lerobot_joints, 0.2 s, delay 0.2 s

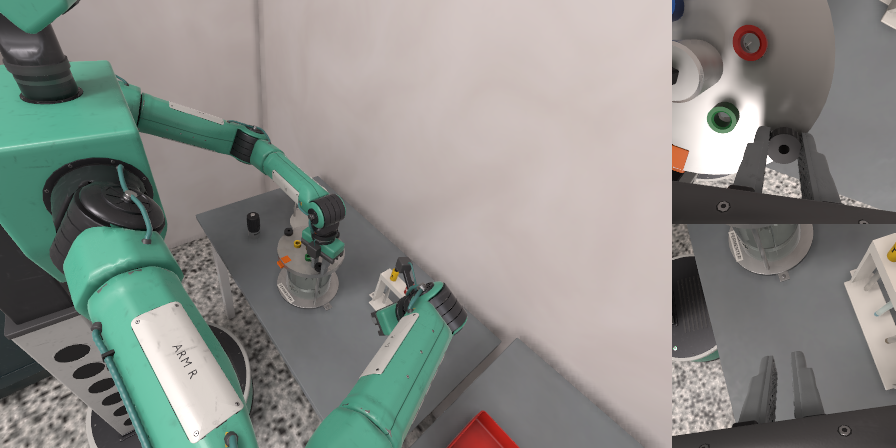R joints 55 83 -66 104 -67 69 -73, 489 -436 274, 4 50 -86, 100 -8 0, 13. L joints 66 -8 -86 79 -115 92 104, 481 -195 193, 0 0 -100, 31 -95 0, 25. Torso joints 735. Base. Camera 132 -666 895, 47 57 -67, 83 -54 12
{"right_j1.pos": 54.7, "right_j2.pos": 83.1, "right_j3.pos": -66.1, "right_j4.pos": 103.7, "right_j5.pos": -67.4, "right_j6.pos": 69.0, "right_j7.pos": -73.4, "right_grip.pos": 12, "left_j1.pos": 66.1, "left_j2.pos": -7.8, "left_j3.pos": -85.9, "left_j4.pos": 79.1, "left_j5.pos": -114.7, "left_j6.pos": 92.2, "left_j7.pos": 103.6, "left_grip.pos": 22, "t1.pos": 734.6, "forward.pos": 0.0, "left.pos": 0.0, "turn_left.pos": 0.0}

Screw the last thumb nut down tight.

{"right_j1.pos": 54.7, "right_j2.pos": 83.1, "right_j3.pos": -66.1, "right_j4.pos": 103.6, "right_j5.pos": -67.3, "right_j6.pos": 69.1, "right_j7.pos": -73.4, "right_grip.pos": 12, "left_j1.pos": 70.8, "left_j2.pos": -7.8, "left_j3.pos": -91.4, "left_j4.pos": 78.9, "left_j5.pos": -108.9, "left_j6.pos": 87.6, "left_j7.pos": 52.0, "left_grip.pos": 17, "t1.pos": 734.3, "forward.pos": 0.0, "left.pos": 0.0, "turn_left.pos": 0.0}
